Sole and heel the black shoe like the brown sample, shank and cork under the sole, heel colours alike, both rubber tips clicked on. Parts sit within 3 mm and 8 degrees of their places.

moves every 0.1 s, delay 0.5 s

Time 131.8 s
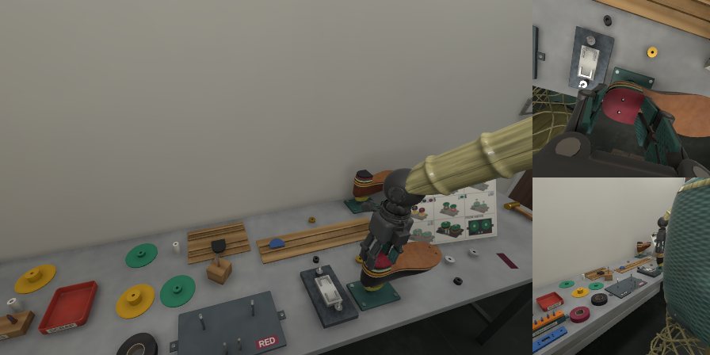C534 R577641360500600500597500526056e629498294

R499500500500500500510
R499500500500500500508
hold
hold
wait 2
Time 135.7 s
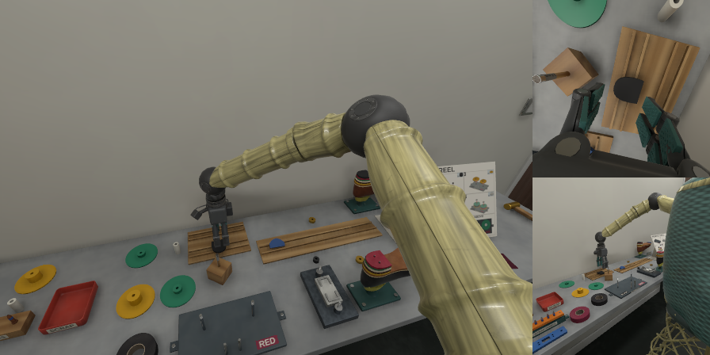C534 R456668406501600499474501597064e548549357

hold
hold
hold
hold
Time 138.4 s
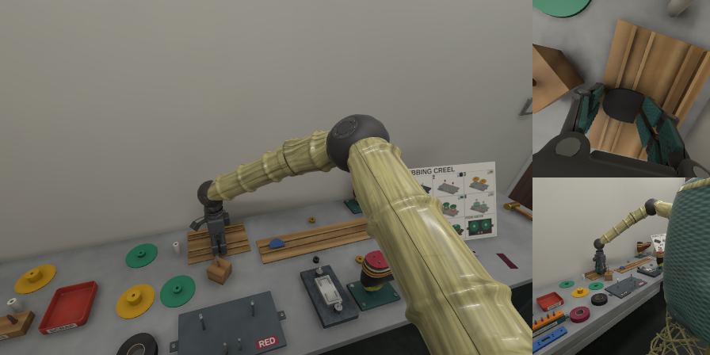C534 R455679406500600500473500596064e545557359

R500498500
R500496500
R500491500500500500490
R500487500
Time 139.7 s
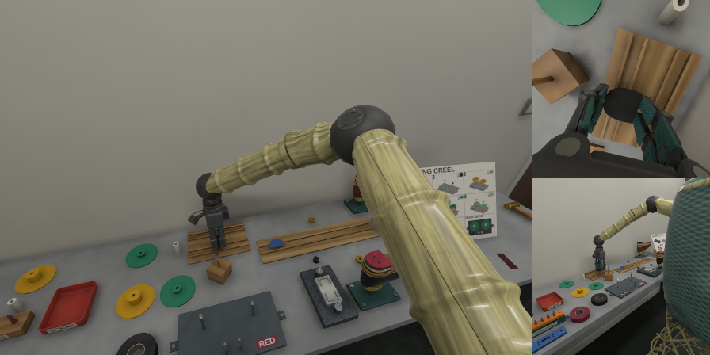C534 R455671406500600500472500596053e546551358

R511492496500504500500e511491498
R521485494500508500500e520483496
R530480491500511500500e527476493
R537475489500514500500e532470490
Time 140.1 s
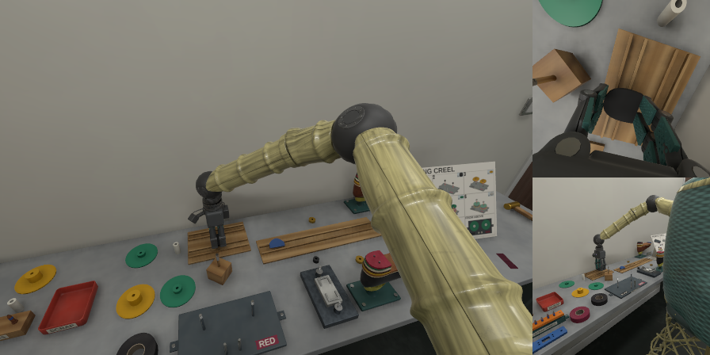C534 R455671406500600500473500596053e546551358

R543474486499517500500e536467487
R546476486499518500500e537468485
R548479485499518499500e537470483
R548483485499518499500e536473482
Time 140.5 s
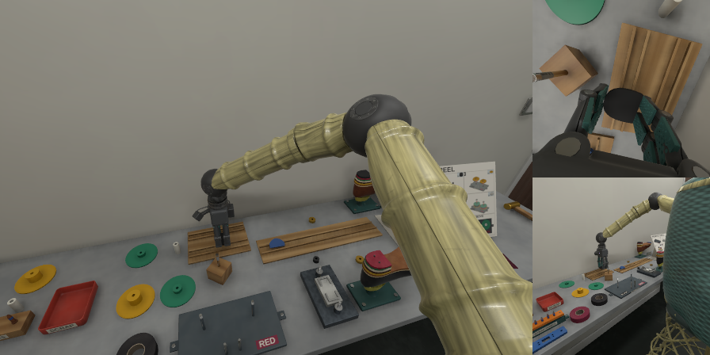C534 R463665404500600500483500599053e554544356

R549485485499519499500e536474481
R550486485499519499500e535476480
R549486485499519500500e535476478
R550487485499519500500e535477476
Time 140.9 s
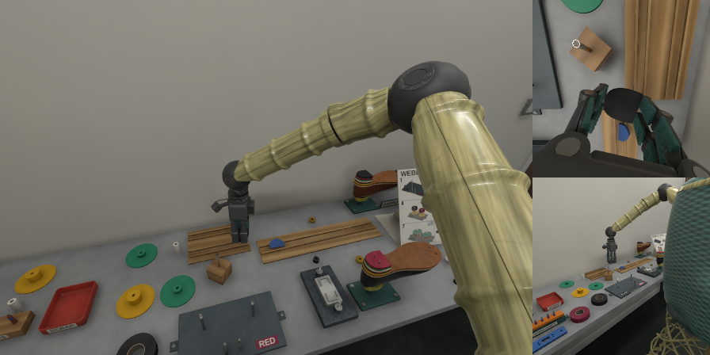C534 R483655398499600501509500600053e570530349

R550487485500519499500e533479475
R550486485500519499500e533480473
R549486485499519499500e532481472
R550486485499519499500e532482471
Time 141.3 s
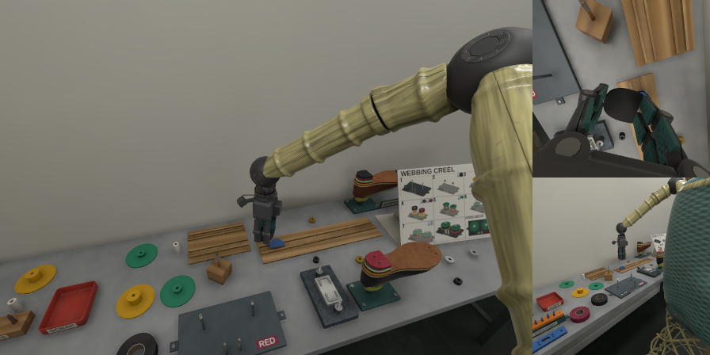C534 R504649391499600500537500593053e586519340

R550486485499519499500e532483469
R550486485500519499500e532484468
R549487485500519499500
R549487485499519500500
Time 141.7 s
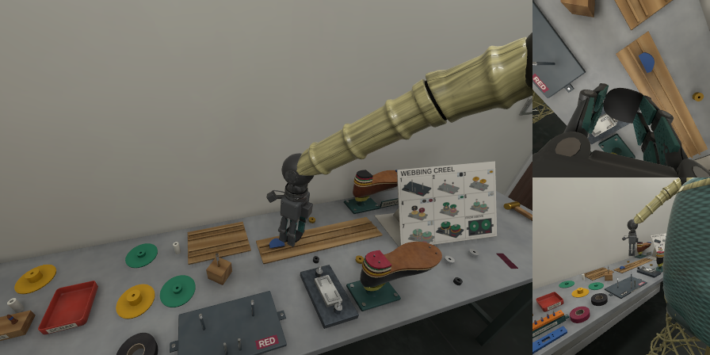C534 R526643384499600500562500579053e600510328

R548488485499518500500e528490466
R545491487500517499500e524492469
R540495488500515499500e519494474
R532498491499512499500e514496480
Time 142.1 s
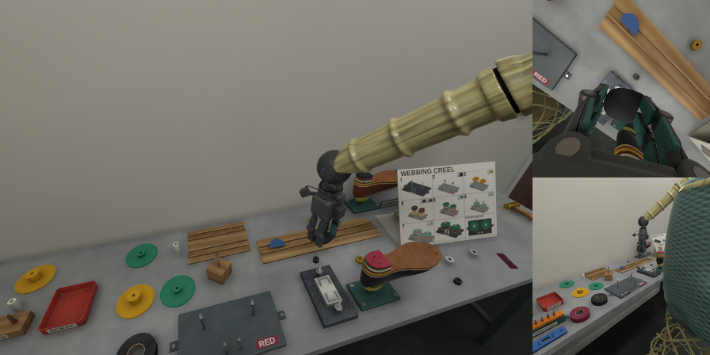C534 R550637377500600501583500555053e614503314

R523500493499509499500e509498487
R515501496500506499500e505499492
R508501498500503499500e502499497
R503500499
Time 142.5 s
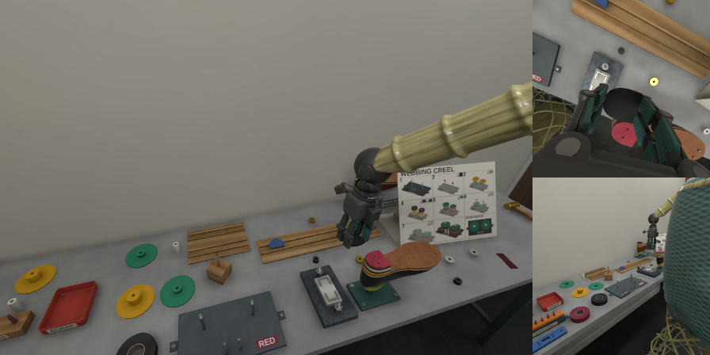C534 R566634372499600501593501536053e626500300

hold
hold
R500499500500501500500
hold
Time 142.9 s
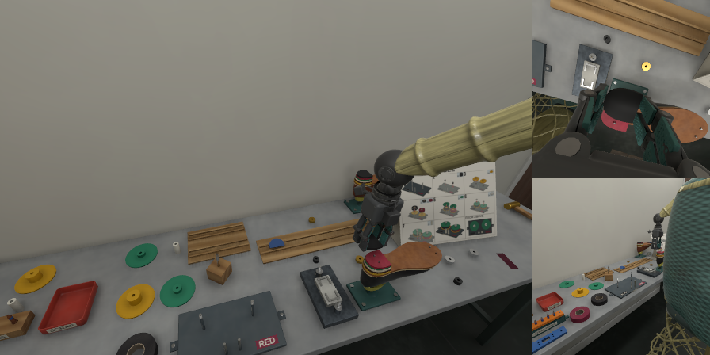C534 R574634370500600500596500526053e629499296

hold
R499500500
hold
hold
hold
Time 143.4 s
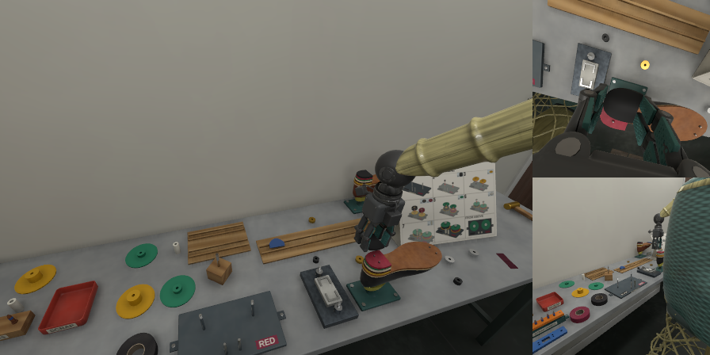C534 R574634369500600500597500525053e629499296

hold
R500500497
R501501494
R503502489500499500500
R504503485
R503505483500499500500
R503506484e505500493
R502506489e505501496
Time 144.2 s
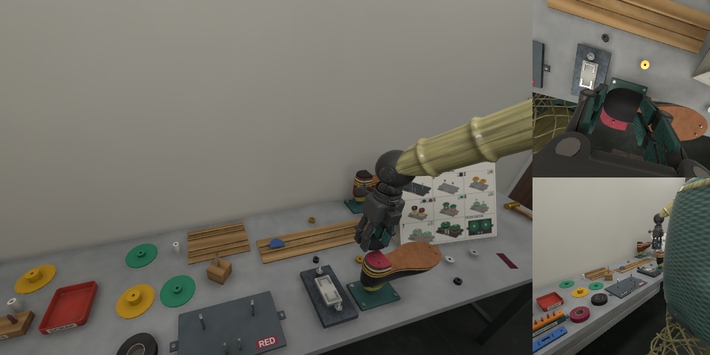C534 R574634369500600500597500525053e629499295

R501507493
R501508497
R500509499
R499509500
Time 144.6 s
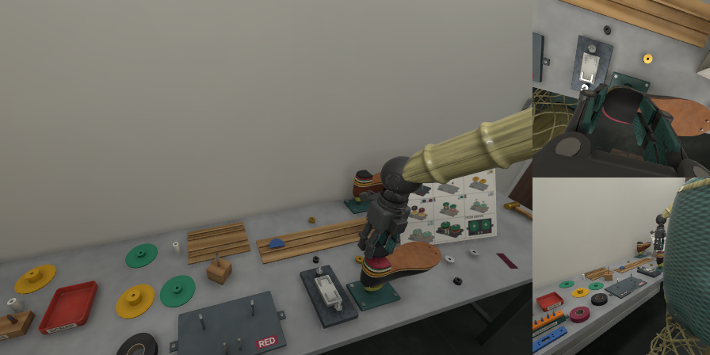C534 R576636363500600500596500527053e631498292

R499512500
R500513500
R500515500
hold
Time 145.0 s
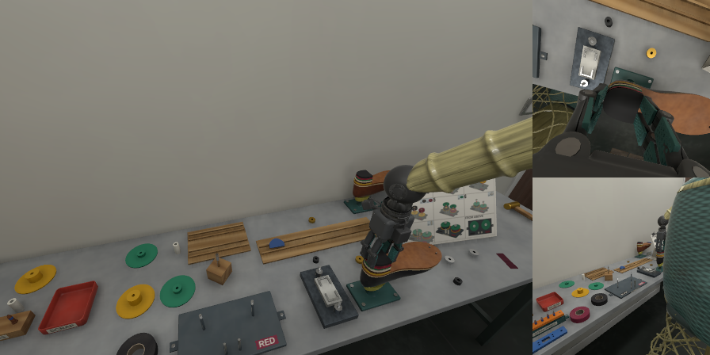C534 R577639360500600500596500527054e631499293

hold
hold
hold
hold
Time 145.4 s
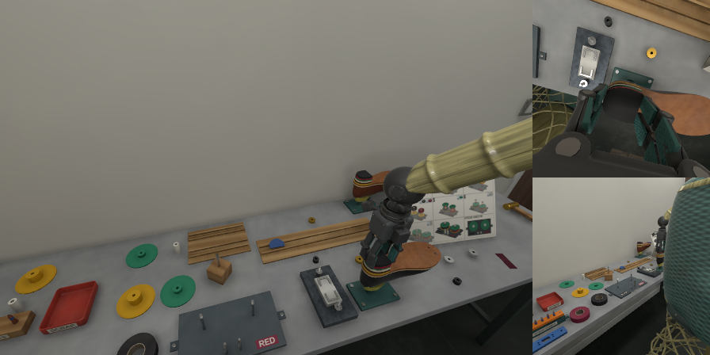C534 R577639361500600500596500527055e631499294

R500511500
R499507500
R499502500e501501500
R499499500e503501499
R499498500
hold
R499498500
hold
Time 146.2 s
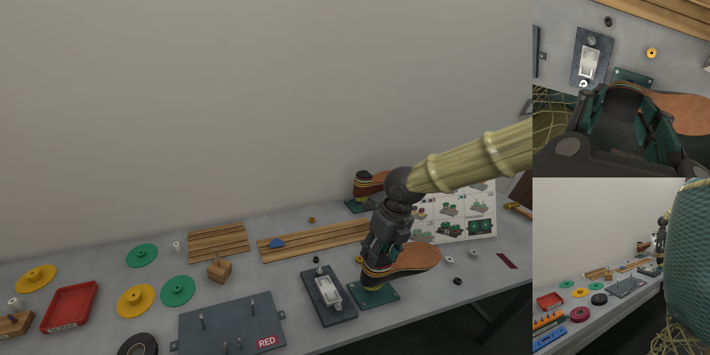C534 R577639360500600500596500527055e631499293

hold
R499498500500499500510
R499498500500499500508
hold
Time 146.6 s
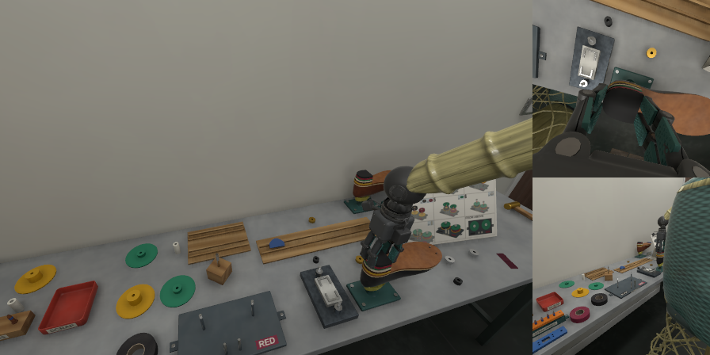C534 R577639360500600500596500527055e631499292

hold
hold
hold
hold
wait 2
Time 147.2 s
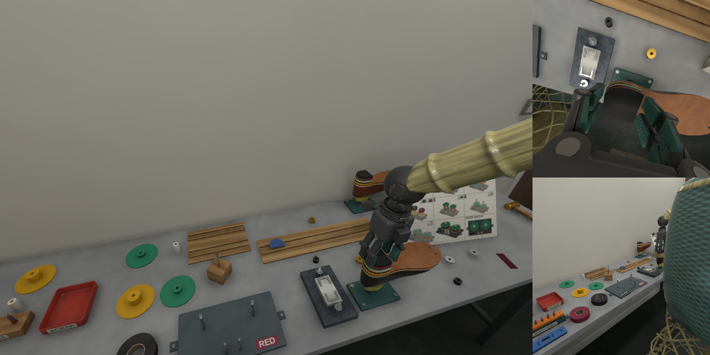C534 R577639360500600500596500528063e632499292

R499497500
R498493501
R491491506500501500500
R483490512500501500503
R473493520e481498520
R465497526e474501529
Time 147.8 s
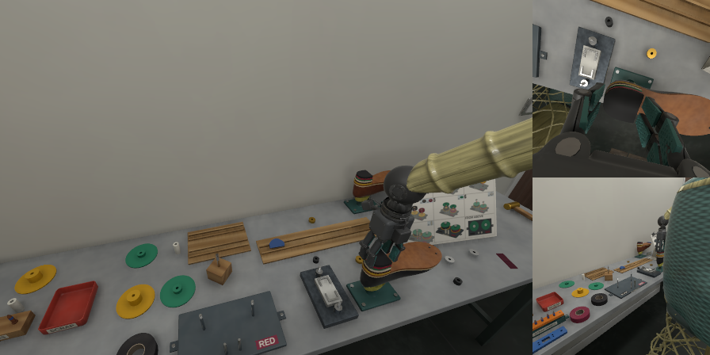C534 R577639360500600500596500528063e632499292

R460506529500501500500e468504536
R458513530e464508540
R458519530500501500500e463512542
R459524530e463516542
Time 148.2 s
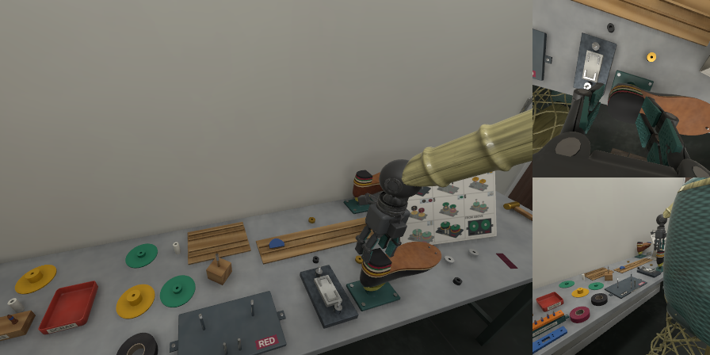C534 R570635365500600500596500527066e627497296

R460527529501501501503e463518540
R460527528501501501500e464520537
R460527528e463523536
R461528528501501500500e463525533
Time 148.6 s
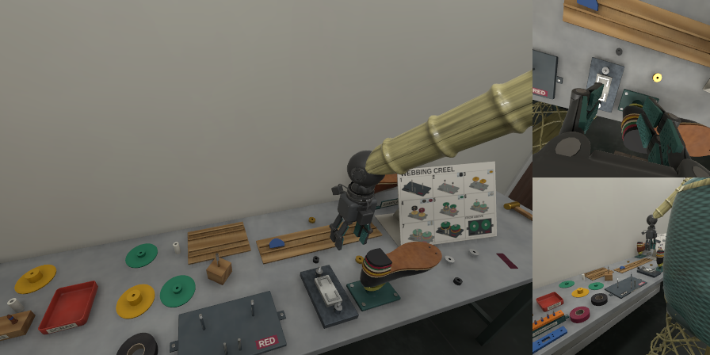C534 R555638376500600500597500526066e611500313

R461527529e464526531
R462527528e465528529
R465524526501501501500e469526524
R469522523e472524520
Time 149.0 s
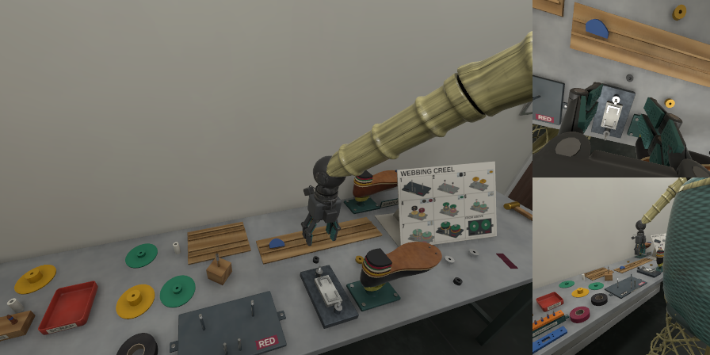C534 R537649389500600499597500524069e595509330

R476516518e478519515
R482513513e484515511
R489508508e490510507
R494504504e495505503
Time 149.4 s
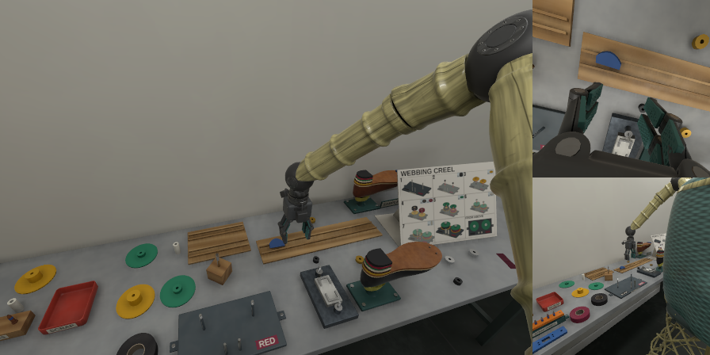C534 R519662402500600499597500523069e580521343

R498501502e498502501
Re500500500
hold
hold
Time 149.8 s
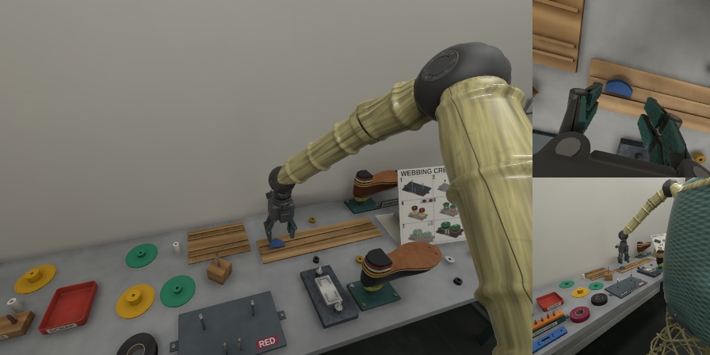C534 R511668408500600500597500523069e573528348

hold
Re492496499
Re478488497
R499499500e469484495
Re466484494
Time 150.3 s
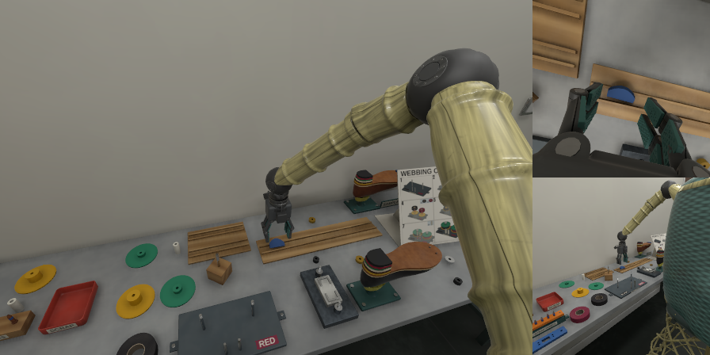C534 R510669409500600500597500523069e572528348

Re466486494
R500499500e467488493
Re468490493
Re467491493
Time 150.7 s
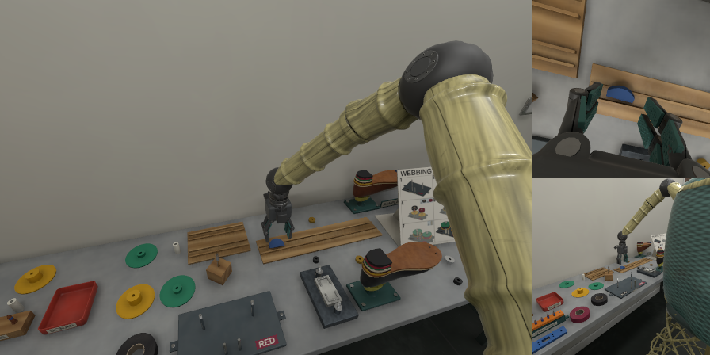C534 R510669409499600500597501523069e564524347

Re468493494
Re469495493
Re470496493
Re470497493
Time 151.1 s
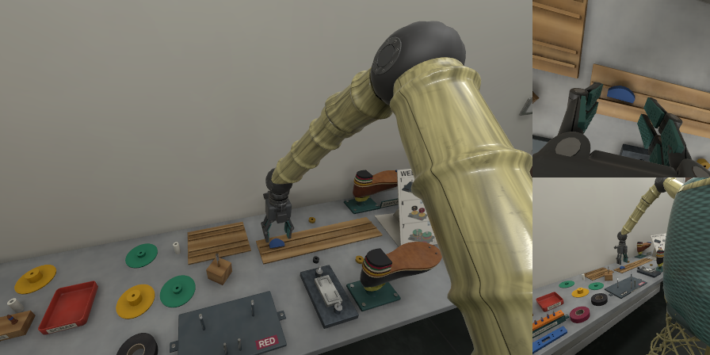C534 R510668409499600500597501523069e550518344

Re470498493
Re474499493
R500500500502500500500
R500501500505500501500
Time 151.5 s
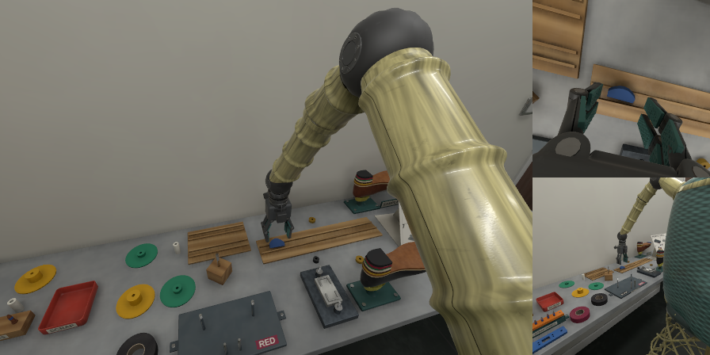C534 R510668409499600500597501523069e537516341

R500504500509500502500
R500506500512500503500
R500507499514500504500
R500508499516500504500
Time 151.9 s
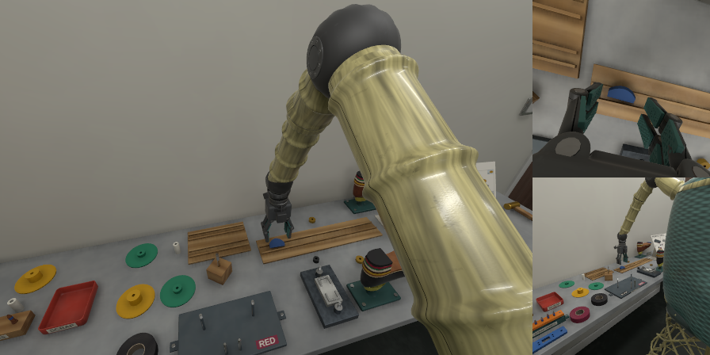C534 R510668409499600501597500522069e528515339

R500508499517500504500
R500508499517500504500
R500508500515500504500
R500509501512500503500
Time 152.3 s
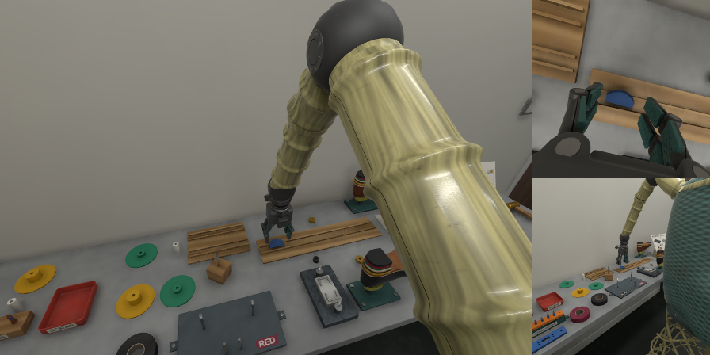C534 R510671409495598518597501523069e529513337

R500509502508500502500
R499508502505500502500
R499506503
R500504502
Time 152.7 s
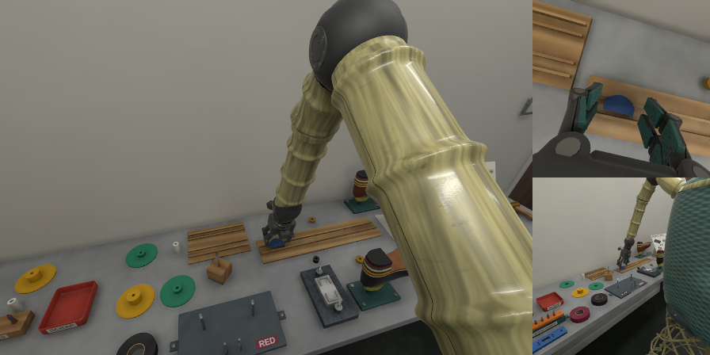C534 R510674409490591541597501523069e529513338

hold
hold
R500499500500500500479
hold
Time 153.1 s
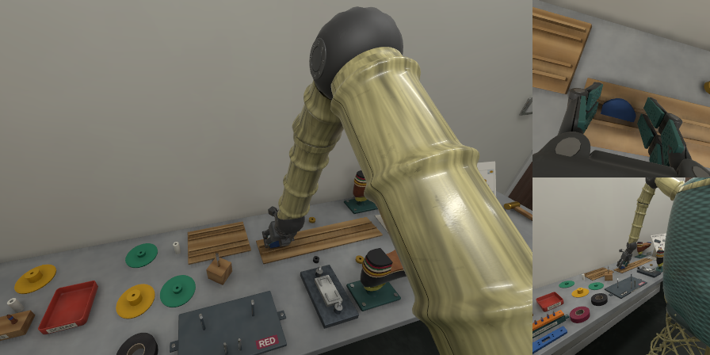C534 R510678410487587548597502523069e530517340

R500500500
hold
hold
R499498500
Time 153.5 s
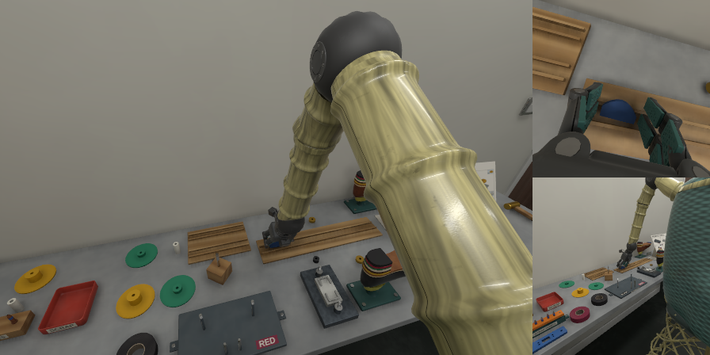C534 R510678410487587548597502523063e530517341

R500496500499500499500
R500493500496500499490
R500491499493500498500
R500491499490500497500
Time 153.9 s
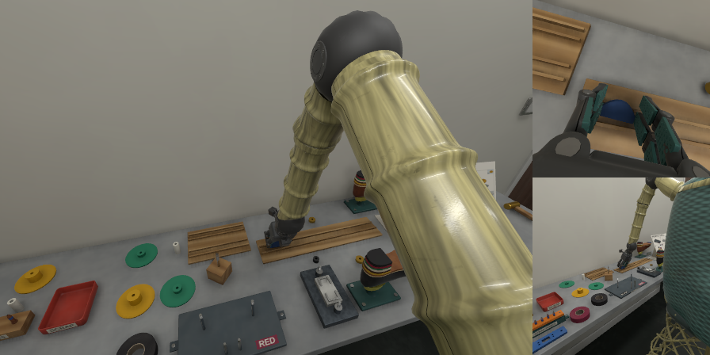C534 R510678410487587548597502523055e530517341

R500492500488500497500
R500494499486500496500
R500494499485500496500
R500494499484500496500
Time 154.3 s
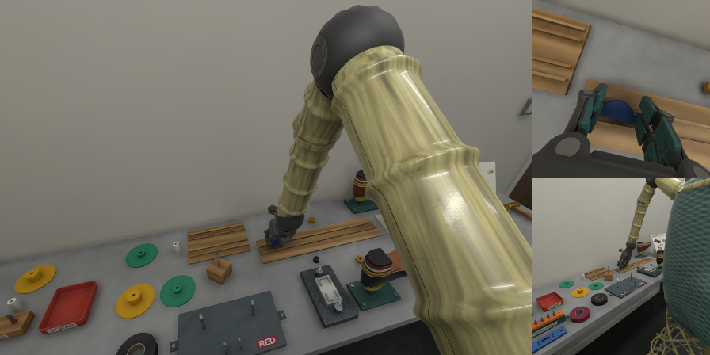C534 R510676410489589543597501523054e530515339

R500494499484500496500
R500495499486500496500
R500496499489500497500
R500497499493500498500
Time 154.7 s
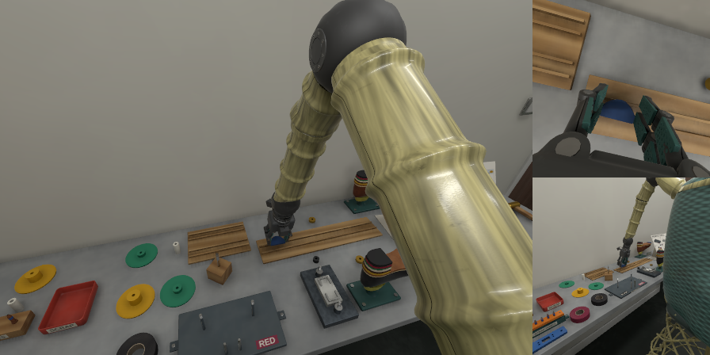C534 R510673410494597525597501523054e529513338

R500498500496500499500
hold
R500500500499500500500
hold
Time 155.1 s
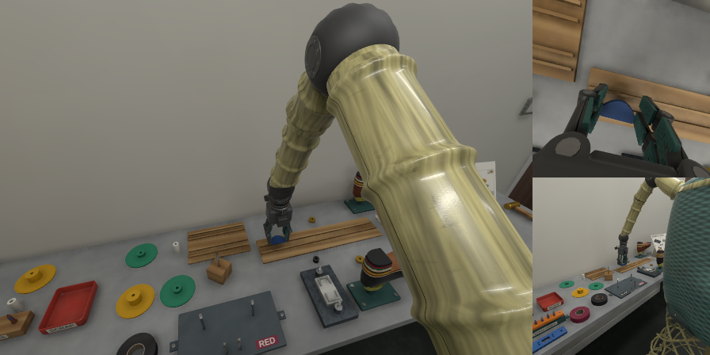C534 R510671409499600504597500522054e528516339

hold
R504497498500501500500
R510493497500503500500
R520486495500507500500
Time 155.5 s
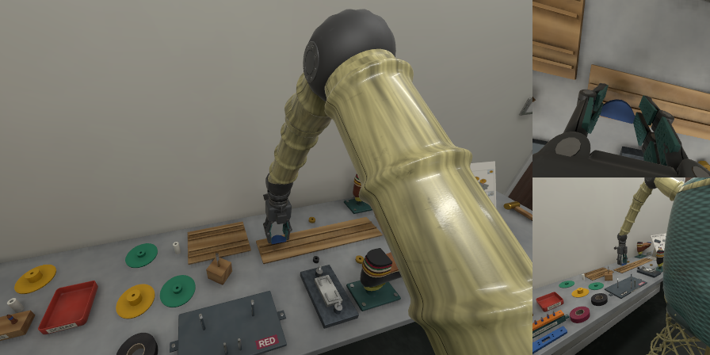C534 R510670409500600500597500522054e528517340

R529481493500510500500
R537477492500512500500
R543476490500514500500
R546477489499515500500
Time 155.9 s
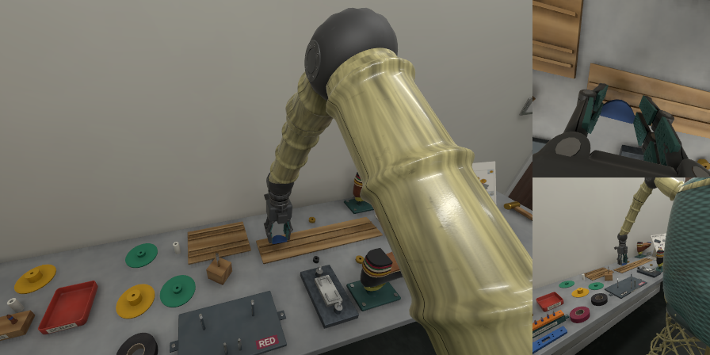C534 R513668408500600500598500519054e529515339

R547480488499516499500
R548485489500516499500
R549488488500517499500
R549489488499516500500
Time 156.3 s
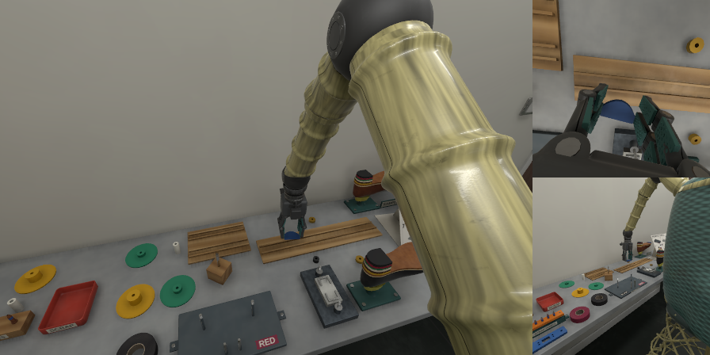C534 R527660405499600501600501503054e536506334

R550489488499517500500
R550488488500517499500
R550489488500516499500
R550489488500517499500
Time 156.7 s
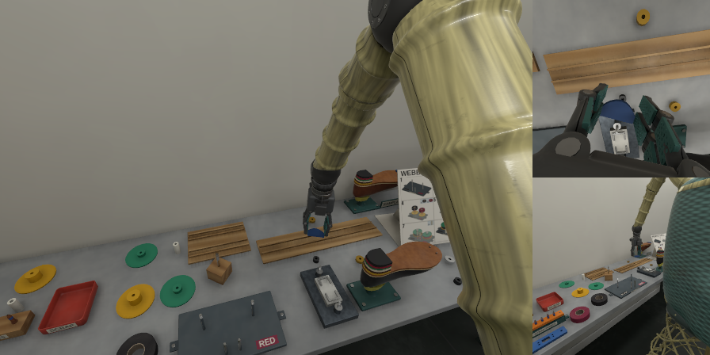C534 R548653400500600500598500478054e546499329

R550489488500517500500
R550489488500517500500
R550489488499516499500
R550490488499516499500
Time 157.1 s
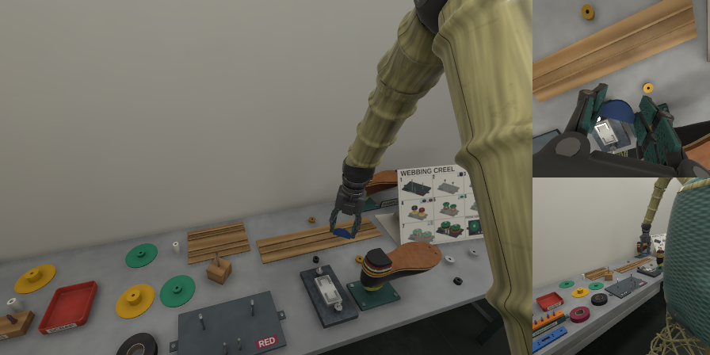C534 R570648395500600500589501455054e556494325

R550492488500517499500
R550494488500517499500
R551495488500517499500
R549497488500517500500
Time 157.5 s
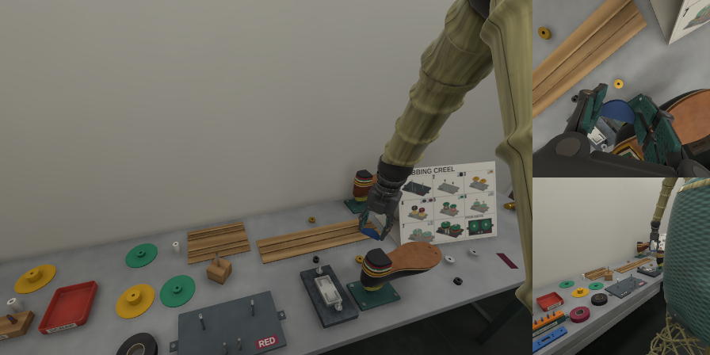C534 R591643390499600500575501434054e565491322

R548498489500516500500
R545500489500515499500
R539501490500513499500
R530501492500510499500
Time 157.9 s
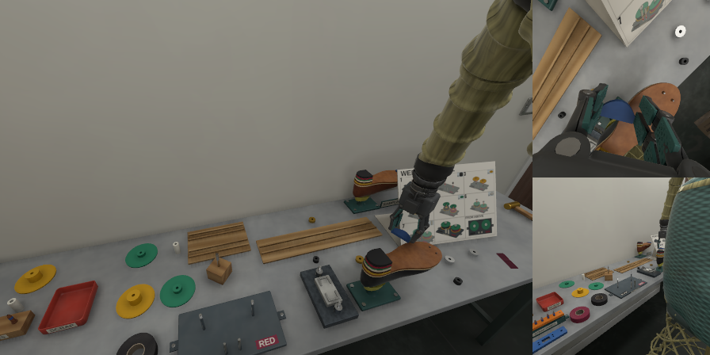C534 R613640385500600500556500417054e574490320

R522501494499507499500
R514501496499505499500
R507501499500503500500
R503500500
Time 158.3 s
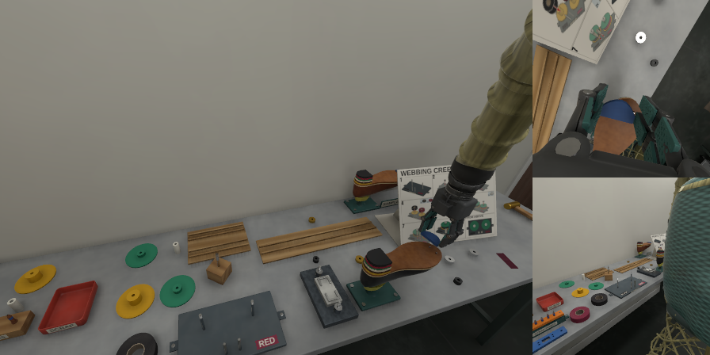C534 R633640380499600500536501407054e583492319

R501499499
hold
hold
hold
